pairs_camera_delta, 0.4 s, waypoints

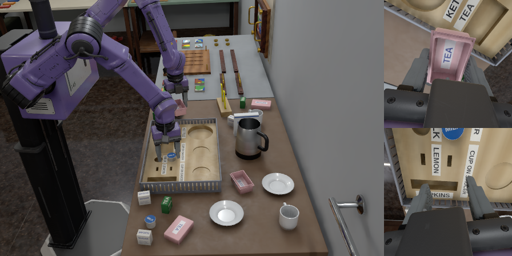R -84 99 1349, 5 83 56, 97 -17 17, 56. L -60 -98 1613, 5 83 56, -95 21 -22, 55. Base. Camera 937, -5 -83 -56

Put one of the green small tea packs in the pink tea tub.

R: position x=-1 y=+32 z=-42 rotation rx=-0.9 ry=-16.7 rz=-11.1 | L: position x=-40 y=+36 z=-45 rotation rx=+0.6 ry=+13.6 rz=+9.6 grip=-2 | base forward=+0 left=+0 turn_left=+0.0
